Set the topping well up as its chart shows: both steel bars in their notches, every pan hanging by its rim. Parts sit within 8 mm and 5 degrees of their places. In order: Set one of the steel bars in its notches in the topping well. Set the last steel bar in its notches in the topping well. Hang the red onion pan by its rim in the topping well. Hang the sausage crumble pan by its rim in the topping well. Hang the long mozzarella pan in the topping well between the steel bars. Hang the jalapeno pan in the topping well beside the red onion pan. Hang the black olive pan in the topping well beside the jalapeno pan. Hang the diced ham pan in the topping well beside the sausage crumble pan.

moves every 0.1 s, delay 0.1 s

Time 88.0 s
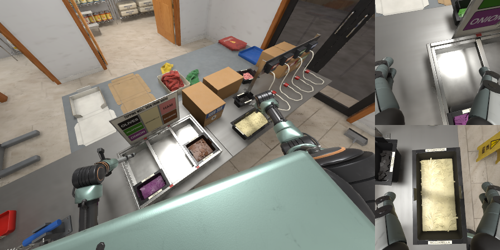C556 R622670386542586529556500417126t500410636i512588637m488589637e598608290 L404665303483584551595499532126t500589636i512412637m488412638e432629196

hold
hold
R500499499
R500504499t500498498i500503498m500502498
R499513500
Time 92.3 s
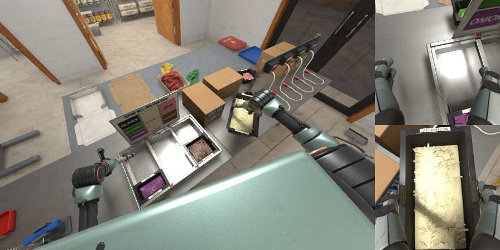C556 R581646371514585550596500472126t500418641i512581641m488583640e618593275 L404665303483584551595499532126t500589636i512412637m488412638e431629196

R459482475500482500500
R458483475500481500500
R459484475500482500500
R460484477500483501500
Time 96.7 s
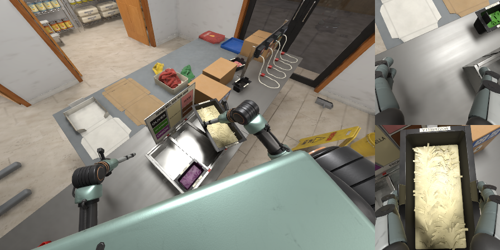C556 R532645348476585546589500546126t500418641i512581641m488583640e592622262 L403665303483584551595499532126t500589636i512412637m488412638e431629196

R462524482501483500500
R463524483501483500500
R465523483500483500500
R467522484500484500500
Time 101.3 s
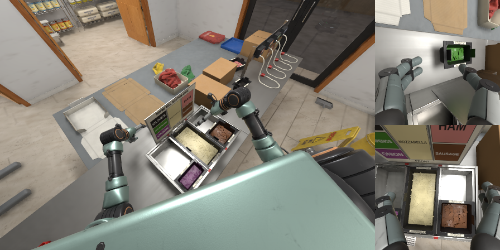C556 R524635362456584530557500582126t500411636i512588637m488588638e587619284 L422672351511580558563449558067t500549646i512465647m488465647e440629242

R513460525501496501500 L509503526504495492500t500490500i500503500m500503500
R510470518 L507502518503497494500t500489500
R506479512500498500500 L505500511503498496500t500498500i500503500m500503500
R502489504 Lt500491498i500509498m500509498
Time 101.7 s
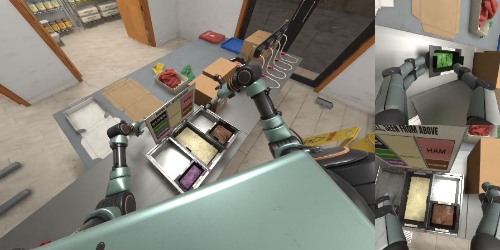C556 R529621371453584528553501585126t500411636i512588637m488588638e589611295 L426673361516576563554440559052t500537646i512468647m488468647e439626248

R500495500 L500499499t500498500i500501500m500501500
Lt500489498i500506499m500506499
Lt500499501i500496501m500496501
hold
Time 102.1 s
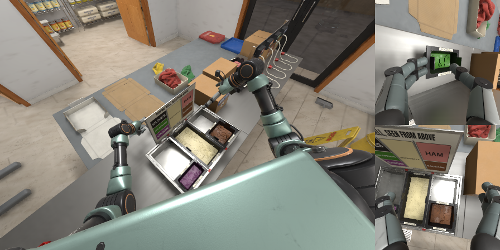C556 R529619373453584528552500585126t500411636i512588637m488588638e589610296 L427673363516575564553439558040t500530645i512473646m488473646e439626248

hold
Lt500501500
R499499498
hold
hold
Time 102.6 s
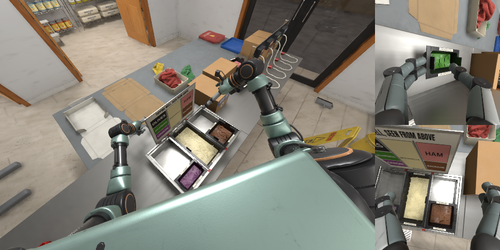C556 R529620373453584528552500585126t500411636i512588637m488588638e589610296 L427673363516575564553439558045t500532646i512470647m488469647e439626248

hold
L502507502
L504515505
L507522507500500499500
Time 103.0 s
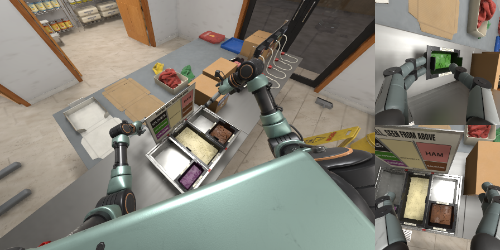C556 R529620373453584528552500585126t500411636i512588637m488588638e589610296 L428677364516575564553439558045t500532646i512470647m488469647e439626250

L508528509
L506528506
L503525503
L501521500
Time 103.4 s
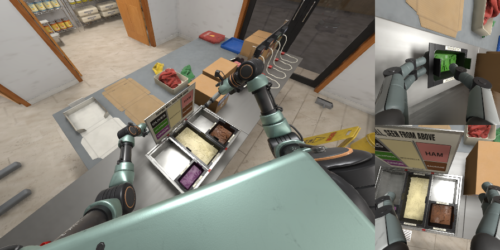C556 R529620373453584528552500585126t500411636i512588637m488588638e589610295 L430689367517575564553438559045t500532646i512470647m488469647e438623254

L499517499
L499512498
L499506498
L497503495
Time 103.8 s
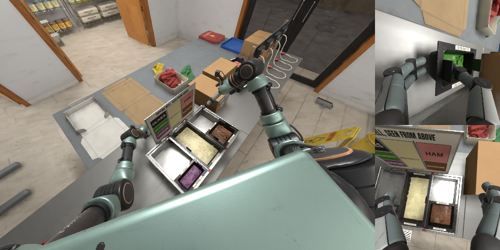C556 R529620373453584528552500585126t500411636i512588637m488588638e589610296 L430695367517575564553438559045t500532646i512470647m488469647e437622257

L493500491
L488499485
L483499480
L478499475
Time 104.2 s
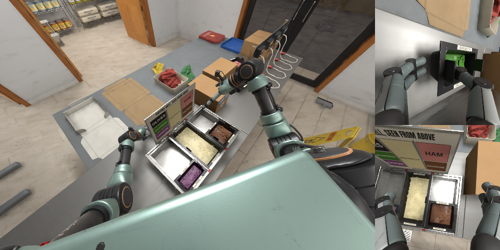C556 R529620373453584528552501585126t500411636i512588637m488588638e589610295 L425695362516575564553438559046t500533646i512470647m488469647e435625251

L475499472
L473499469t500499500
L474499469
L474499470
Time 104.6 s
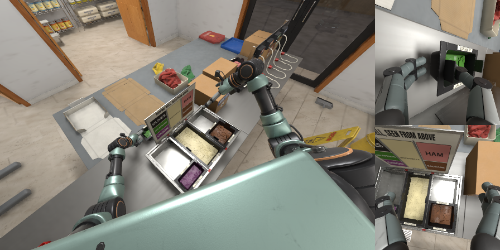C556 R529620373453584528552500585126t500411636i512588637m488588638e589610296 L414695348517575564553438559046t500533646i512470647m488469647e430629240

L474499471t500498500
L474499470
L474499470
L473499470
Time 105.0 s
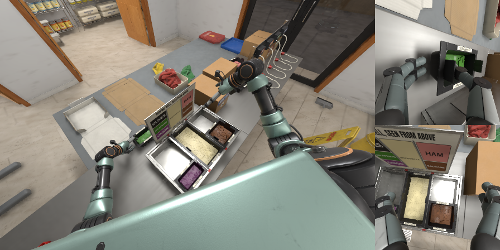C556 R529620373453584528552500585126t500411636i512588637m488588638e589610296 L403694336517575564553438559046t500532646i512470647m488469647e423630228

L473499470
L474499470
L474499470
L474500470t500499499
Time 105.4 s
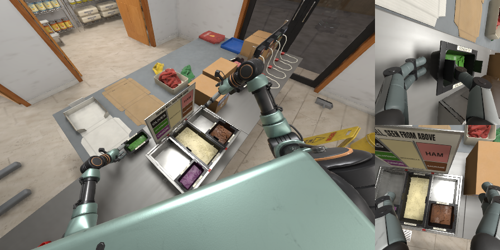C556 R529620373453584528552500585126t500411636i512588637m488588638e589610296 L392694324517575564553438559045t500532646i512470647m488469647e414628218

L474500470
L475499471
L475499471
L478499475
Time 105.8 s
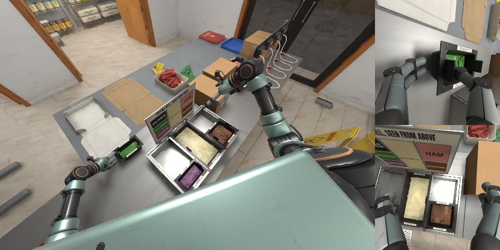C556 R529620373453584528552500585126t500411636i512588637m488588638e589610296 L381694312517575564553438559045t500532645i512470647m488469647e405624208

L484498481t500499500
L494491491
L501481499
L504467503499499501500
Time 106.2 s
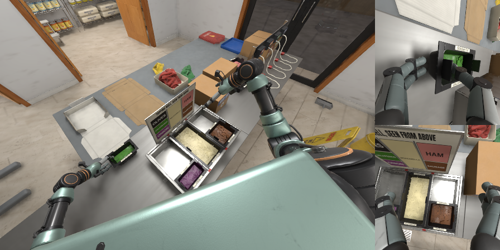C556 R529619373454584528552500585126t500411636i512588637m488588638e589610296 L379689309517575564553438559045t500531645i512469647m488469647e401621203

L505459504498499503500t500501501
L508463507496499507500
L512477509493498511500
L514487513492497513500
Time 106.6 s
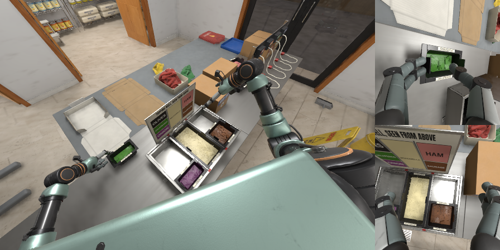C556 R529619373454584528552500585126t500411636i512588637m488588638e589611296 L381677312508580559557448563046t500532646i512469647m488469647e401621202

L514494514492497514500
L514497514492498515500
L514499513491498515500
L514499513491498516500
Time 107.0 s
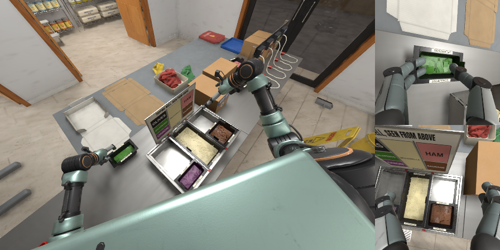C556 R529620373454584528552500585126t500411636i512588637m488588638e589610296 L387676317488586549563469571046t500532646i512469647m488469647e416629212

L514499513492499516500
L514499512492499515500
L513499511492499514500
L509499509494499511500
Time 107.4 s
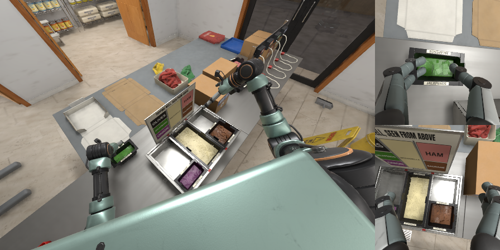C556 R529620373454584528552500585126t500411636i512588637m488588638e588610296 L393676324466587537567494574046t500532646i512469647m488469647e435632225

L506499505496500507500
L502499501498500504500
L500500499
hold
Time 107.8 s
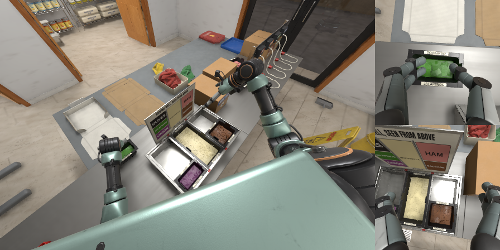C556 R529620373453584528552500585126t500411636i512588637m488588638e589610296 L394676325462586534567500575046t500532646i512469647m488469647e441632229

hold
Lt500504500i500495500m500496500
Lt500512500i500487500m500487500
Lt500520500i500479500m500479500
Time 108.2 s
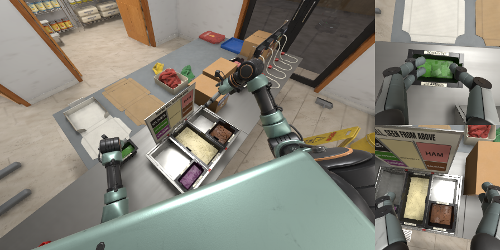C556 R529620373453584528552500585126t500411636i512588637m488588638e589610296 L394676325462586535567499575059t500539646i512462647m488463647e441632229

Lt500526500i500474500m500474500
Lt500528499i500472499m500472499
Lt500527498i500472498m500472498
Lt500526493i500472492m500472492
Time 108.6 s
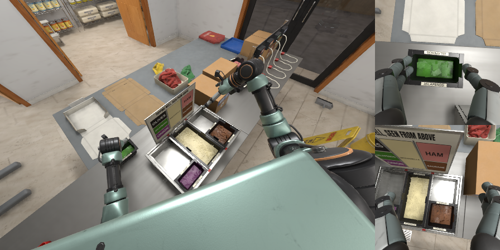C556 R529620373453584528552500585126t500411636i512588637m488588638e589610296 L394676325462586535567499575126t500572645i512428646m488429646e441632229

Lt500527486i500473486m500473486
Lt500524483i500473483m500473483
Lt500519485
Lt500512490
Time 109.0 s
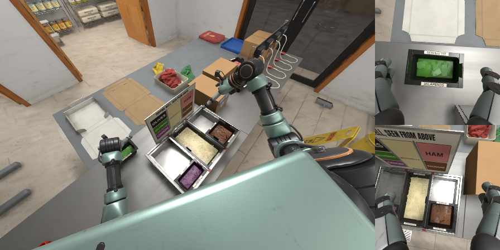C556 R529620373453584528552500585126t500411636i512588637m488588638e589610296 L394676325462586535567499575126t500599628i512400630m488400630e441632229

Lt500505495
L499500498t500497502i500505503m500505503
L499506498500501500500t500490509
L499514497t500495504i500506503m500506503
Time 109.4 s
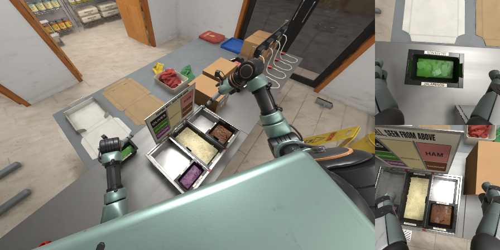C556 R529620373453584528552500585126t500411636i512588637m488588638e589610296 L393678325462586535567500574126t500597631i512403632m488404632e441632229

L499519496500502501500t500495504i500506503m500506503
L499521496500502501500t500497502i500501501m500501501
L499520497t500491506i500505503m500505503
L499516498500501500500t500499500i500502501m500502501
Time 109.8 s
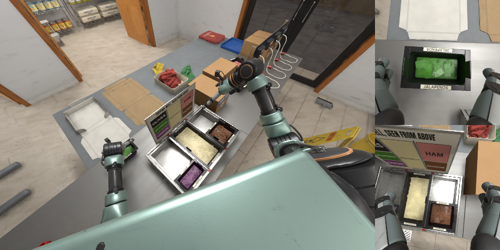C556 R529620373453584528552500585126t500411636i512588637m488588638e589610296 L393687324462586535569500573126t500590635i512408635m488408635e440632227

L500511499t500494504i500509505m500509505
L500506500t500502499i500500501m500499500
L500503499i500499500m500499500
Li500497498m500497498
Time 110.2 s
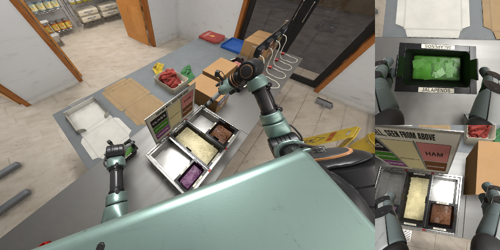C556 R529620373453584528552500585126t500411636i512588637m488588638e589610296 L393689324462586535569500572126t500591635i512410637m488410636e440632227

hold
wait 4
L500498499
hold
hold
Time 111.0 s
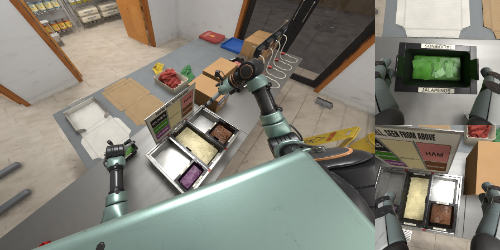C556 R529620373453584528552500585126t500411636i512588637m488588638e589610296 L393689324462586535569500572126t500591634i512409635m488409635e440632227

hold
Lt500494505i500508506m500508506
Lt500490507i500511508m500511508
Lt500489508i500512508m500511508
Lt500499500i500501500m500501500
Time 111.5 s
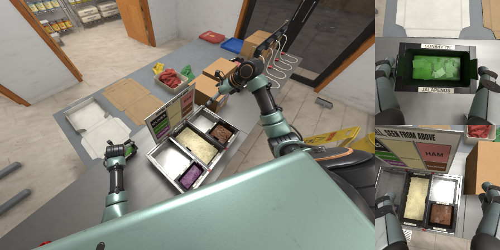C556 R529620373453584528552500585126t500411636i512588637m488588638e589610296 L393689324462586535569500572126t500585640i512418642m488415640e440632227

Lt500493503i500504501m500507502
Lt500482507i500511504m500514505
Lt500477509i500517506m500518507
hold
Lt500478508i500518506m500518507
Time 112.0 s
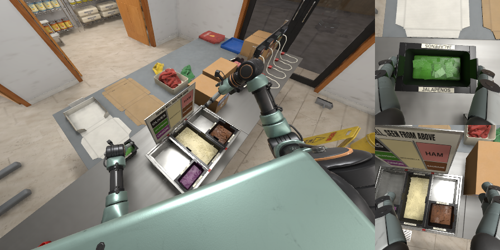C556 R529620373453584528552500585126t500411636i512588637m488588638e589610296 L393689324462586536569500572126t500582640i512419642m488418640e440632227

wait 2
L500494499
L500486498500501500500
L498474496500505500500
L496465493500509500500
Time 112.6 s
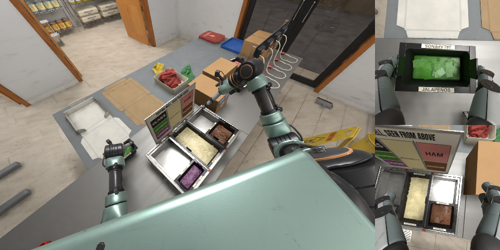C556 R529620373453584528552501585126t500411636i512588637m488588638e589610296 L393682323464586537572500569126t500582641i512419642m488418640e439632225

L494463489500513500500
L493465486499516499500
L493468486499517499500
L493470487499517499500
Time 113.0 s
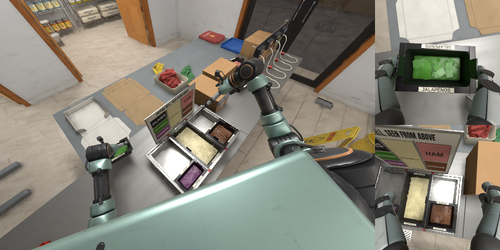C556 R529619373453584528552500585126t500411636i512588637m488588638e589610296 L391668318474586543586500550126t500582641i512419642m488418640e429632218

L493473488500517499500
L493475488500516500500
L495480489499513500500i500519507
L498487493499508500500
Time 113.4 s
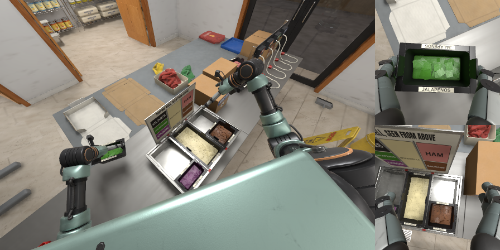C556 R529619373454584528552500585126t500411636i512588637m488588638e589610296 L389659314484587547595500533126t500582641i512419642m488418640e415628211

L499493496500504500500
hold
hold
hold
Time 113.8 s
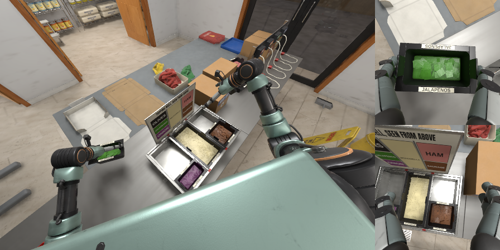C556 R529620373454584528552500585126t500411636i512588637m488588638e589610296 L388658313485587547596500529126t500582641i512419642m488418640e412627210

L500498499 B500499500
B500495502
B499489506
L502498499t500480507m500518507 B498482510
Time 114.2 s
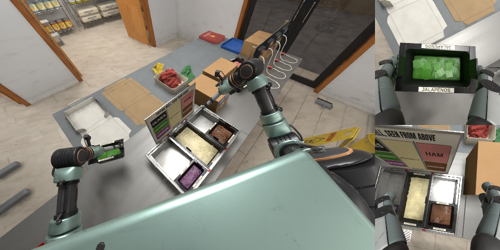C556 R529619373454584528552500585126t500411636i512588637m488588638e590610296 L389658314485587547596500529126t500582641i512419642m488418640e413627210

B497474514
B496466519
B496459523
B495453526
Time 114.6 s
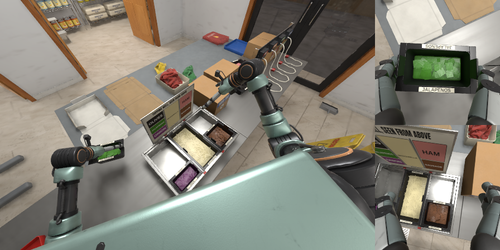C556 R529619373454584528552500585126t500411636i512588637m488588638e590610296 L389658314485587547596500529126t500583640i512420642m488418641e413627210

B495447529
B495444531
B495438534
B495435536
